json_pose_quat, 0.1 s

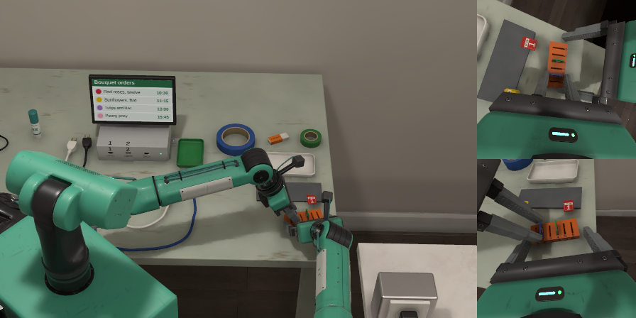R 794 34 20, 45 66 -60, 83 -56 0, 108. L 777 71 42, 37 -33 -87, -61 -79 4, 31. Camera -359 -728 1604, 53 47 -70, 67 -74 2
{"right": {"position": [0.794, 0.034, 0.020], "rotation": [0.210, -0.792, -0.418, -0.392], "gripper": 0.108}, "left": {"position": [0.777, 0.071, 0.042], "rotation": [0.102, 0.917, -0.307, 0.234], "gripper": 0.031}}

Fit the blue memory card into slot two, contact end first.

{"right": {"position": [0.792, 0.031, 0.023], "rotation": [0.209, -0.792, -0.418, -0.392], "gripper": 0.110}, "left": {"position": [0.772, 0.075, 0.071]}}
